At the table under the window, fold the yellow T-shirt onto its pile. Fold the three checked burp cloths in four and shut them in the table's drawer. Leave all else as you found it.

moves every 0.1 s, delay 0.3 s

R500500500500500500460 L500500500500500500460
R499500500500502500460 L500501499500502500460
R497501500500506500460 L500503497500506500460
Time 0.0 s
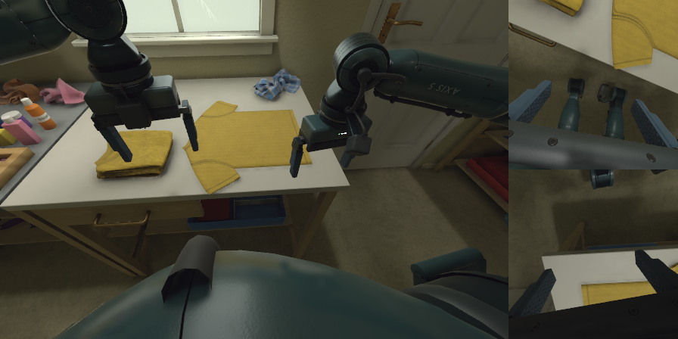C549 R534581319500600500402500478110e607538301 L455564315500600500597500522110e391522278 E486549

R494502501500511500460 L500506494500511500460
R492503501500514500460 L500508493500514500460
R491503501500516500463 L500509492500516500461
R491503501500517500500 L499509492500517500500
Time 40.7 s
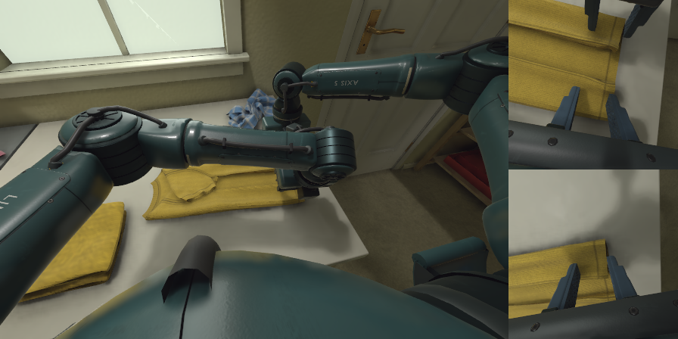C549 R518601345502600491599499515039e583532317 L521601321490591541599505513037e452545297 E486549

hold
R500500500
R500501500 L500501501
R500503500 L499502501
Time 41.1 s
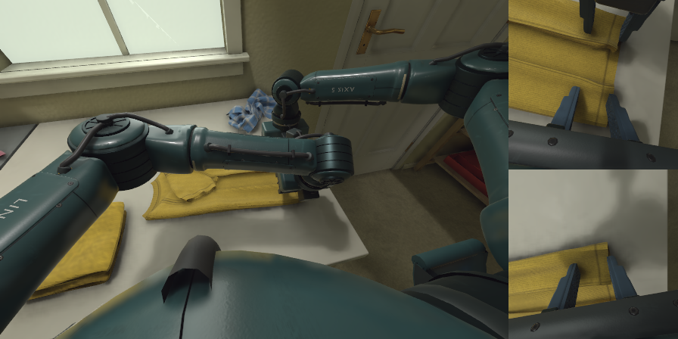C549 R518604345502600491599499513039e583533317 L522603322491591541599504514037e453546296 E486549

R500504500 L499503501
R500504500 L500503501
R500503499 L500503501
R500504499 L500503501
L500503501
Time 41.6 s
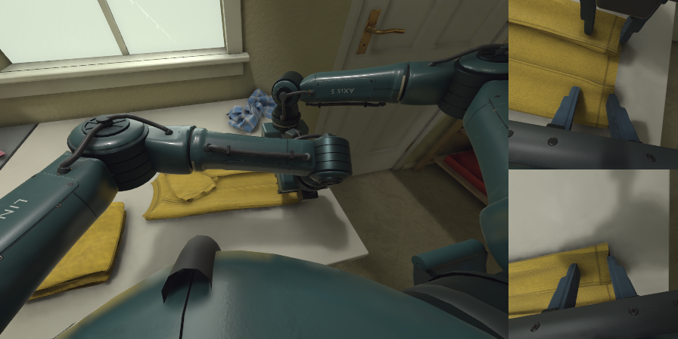C549 R518605345502600491599499513039e583534317 L522604323490591541599504514037e452547296 E486549

L500503502
L500503501
hold
hold
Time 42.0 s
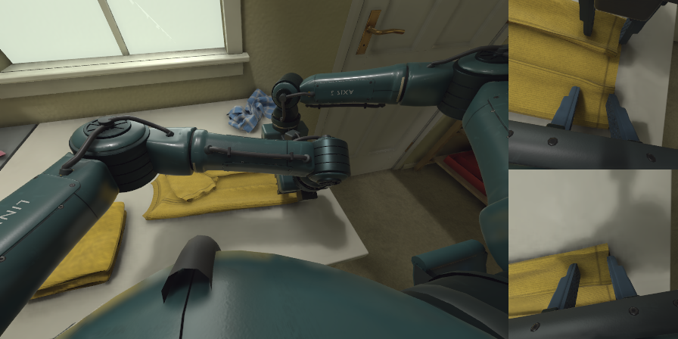C549 R518606345502600491599499513039e583534317 L522605323491591541599504514037e453547297 E486549

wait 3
R500504499500500500493 L499502501499500500493
L499503501
R501503499499500500493 L499503500500500501493
R501503500499500499493 L500503500500500501493
L500503500499500501493
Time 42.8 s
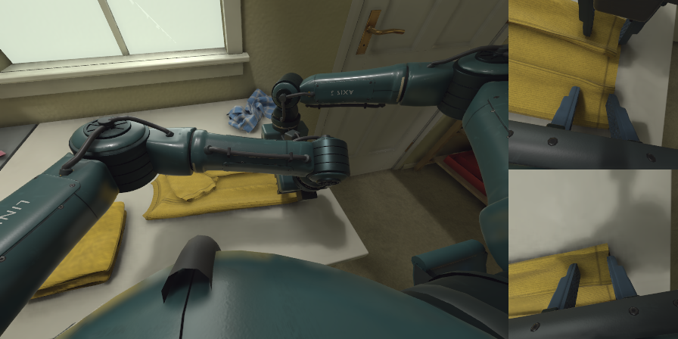C549 R518606345502600492599499513038e583534317 L522605323491591541599503514034e452547297 E486549

R500503500499500500493 L499503500499500500493
L499503500499500500493
R501504499500500500493 L499504501500500500493
L500504500500500501494
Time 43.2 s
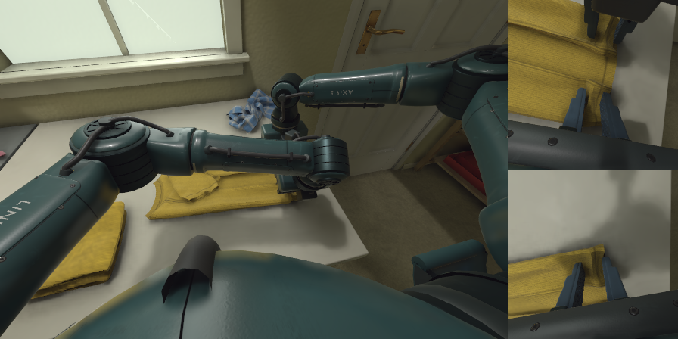C549 R518606345502600492599499514025e583534318 L522605324491591541599503514021e453547297 E486549

R501504500499500500495 L500503500
R501503500 L500503500499500500497
R501503500499500500497 L500504500
hold
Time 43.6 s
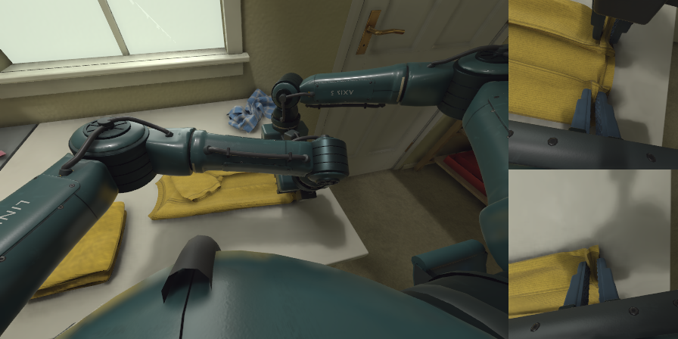C549 R518606345502600492599499514013e583534318 L522605324491590542599503514008e452547297 E486549

R501504500
L500503500499501500497
hold
R501503500500501499500 L500504500
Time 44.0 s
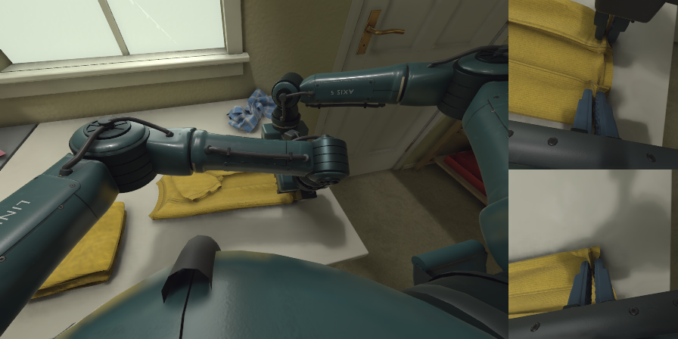C549 R518606345502600491599500514007e583534318 L522605324491590542599503515005e452547297 E486549

hold
R501504500500500500497
hold
hold
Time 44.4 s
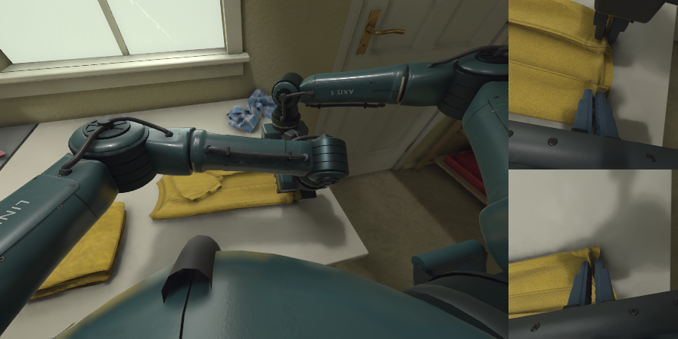C549 R518606346502600491599499513007e583534318 L522605324491591541599503514005e452547297 E486549

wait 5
R500496500499500498500 L500496500
R499488500 L499488500500500499500
R497478500500500497500 L497478500500500498500
R495471499501500496500 L495472499501501497500
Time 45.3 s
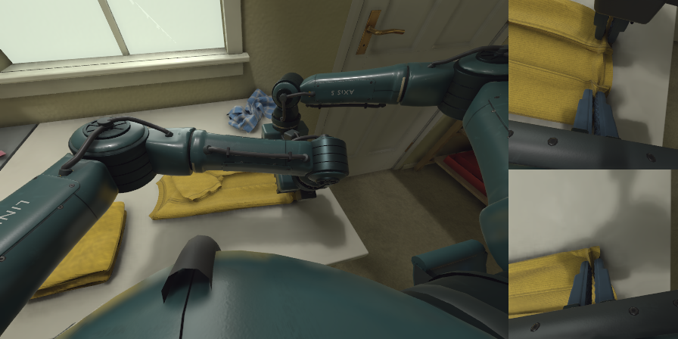C549 R518606346502600492599500513006e583534317 L522605324491591542599503514005e452548297 E486549

R491469499501499496500 L492470499501501496500
R488470499501499495500 L489470499501501496500
R486472499501500495500 L486471499501501496500
R484474498501500495500 L484474498501501495500e475487501
